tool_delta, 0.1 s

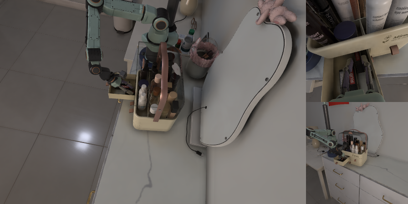R -17 736 465, 72 70 -2, -3 0 -100, 24. Camera 1707, 11 87 48, 99 -13 0

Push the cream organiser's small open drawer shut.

R499501458500500500476
